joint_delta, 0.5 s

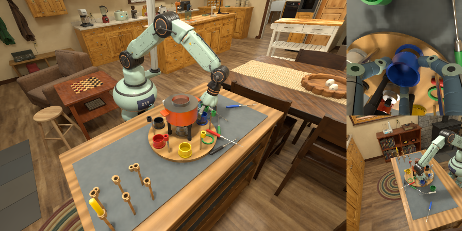R joints -14 44 80 -11 64 37, 511 96 77, -20 -19 -96, 94 -31 -14, 52, tips 0 -34 146, 30 17 147, -29 17 146. Torso joints 284. Base. Camera 973 -476 639, -62 49 -61, 65 75 -6

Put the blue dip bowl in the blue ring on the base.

R502503508502478499485t500514495i482489493m517490494 B500500500
